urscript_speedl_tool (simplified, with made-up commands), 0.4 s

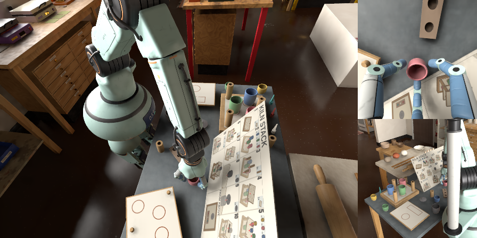R -3 665 276, -1 100 0, 99 1 16, 53, tips 0 -34 147, 30 18 147, -29 17 147. Base. Camera 705, -7 76 65, 100 9 0

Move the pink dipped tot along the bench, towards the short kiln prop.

speedl(in_tool([0.000, 0.000, 0.006, 0.00, 0.00, 0.00]), a=5)
rq_move(206)
set_thumb([0.000, 0.018, 0.000])
set_index([-0.014, -0.010, 0.000])
set_middle([0.016, -0.009, 0.000])
set_base([0.000, 0.000, 0.000])
